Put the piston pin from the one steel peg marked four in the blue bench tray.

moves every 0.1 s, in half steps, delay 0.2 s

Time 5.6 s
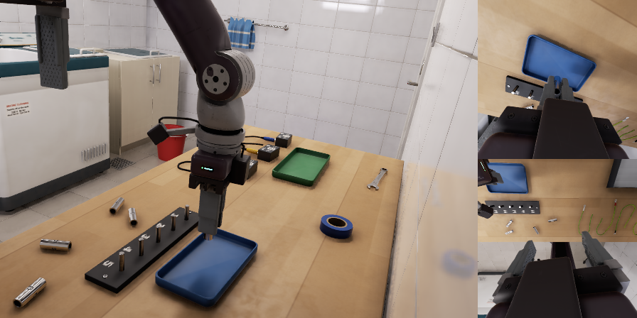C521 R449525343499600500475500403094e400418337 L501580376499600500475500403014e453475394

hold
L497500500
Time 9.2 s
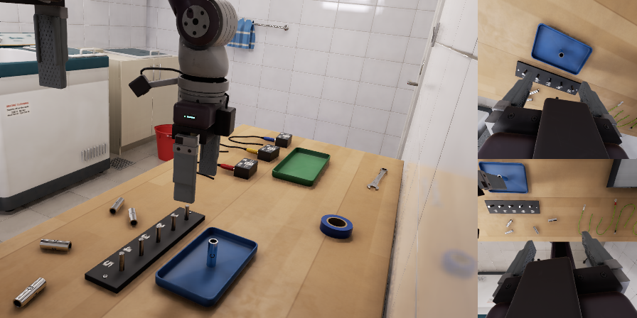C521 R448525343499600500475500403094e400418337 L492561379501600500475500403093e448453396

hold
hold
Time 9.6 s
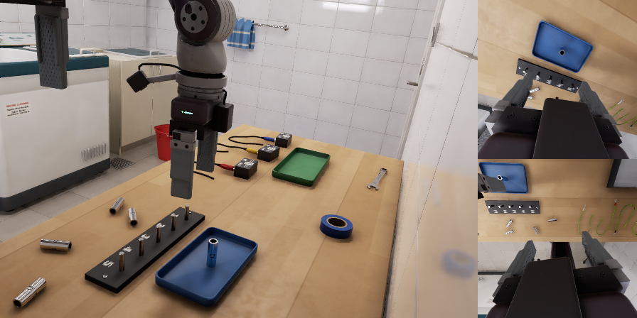C521 R449525343499600500475500403094e400418337 L492561380500600500475500403093e448451396

hold
hold
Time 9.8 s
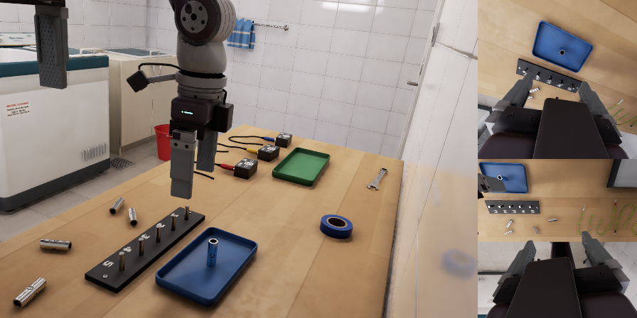C521 R448525343499600500475500403094e400418337 L492560380500600500475500403093e448451396

hold
hold
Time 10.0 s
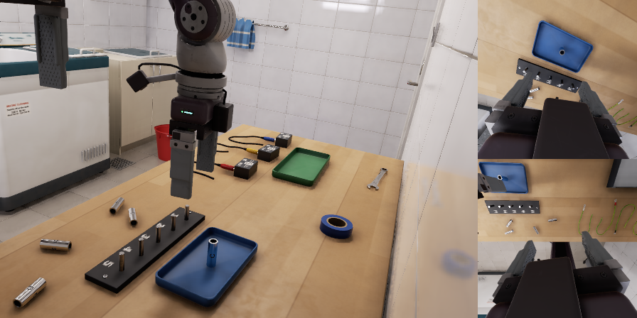C521 R448525343499600500475500403094e400418337 L492560380500600500475500403093e448451396

hold
hold
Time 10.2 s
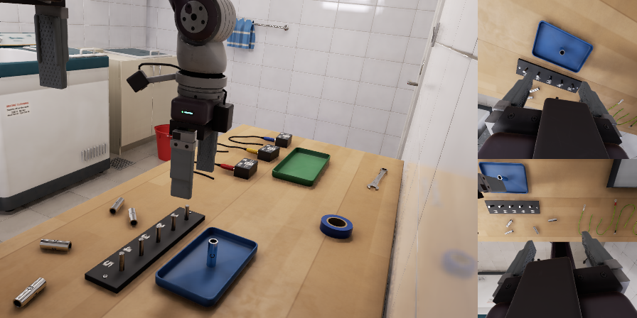C521 R448525343499600500475500403094e400418337 L492561380500600500475500403093e448451396

hold
hold
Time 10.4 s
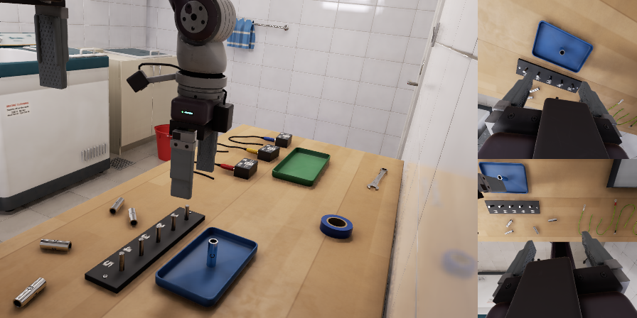C521 R448525343499600500475500403094e400418337 L492561380500600500475500403093e448451396

hold
hold
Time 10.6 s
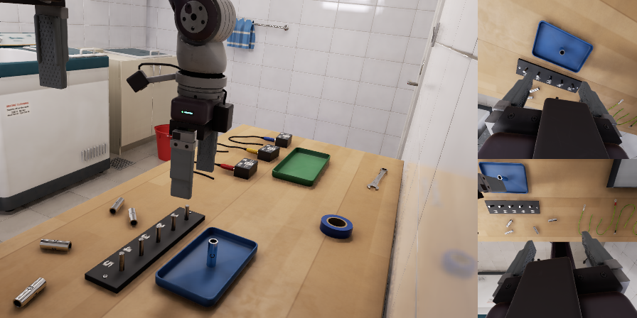C521 R448525343499600500475500403094e400418337 L492561380500600500475500403093e448451396

hold
hold
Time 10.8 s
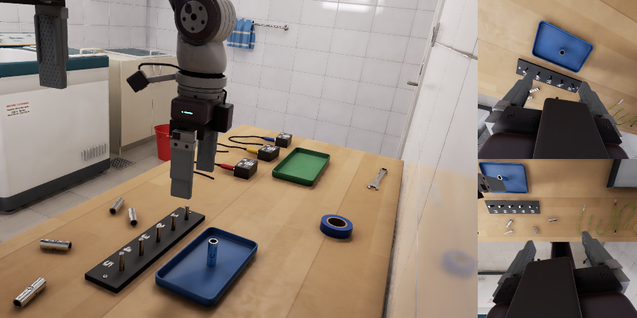C521 R448525343499600500475500403094e400418337 L492561380500600500475500403093e448451396

done
